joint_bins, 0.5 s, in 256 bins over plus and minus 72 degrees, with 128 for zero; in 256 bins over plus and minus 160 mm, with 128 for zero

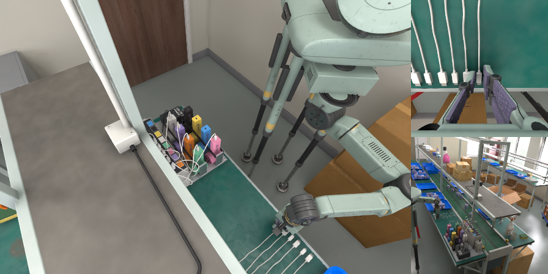R joints -40 85 90 122 94 93 -32, 610 -146 28, 0 0 -100, -76 -65 1, 16. Torso joints 620. Base. Camera 831 -431 928, -57 -4 -82, -8 100 0

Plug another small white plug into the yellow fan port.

128 127 130 128 130 127 128 34 128 128 128 128
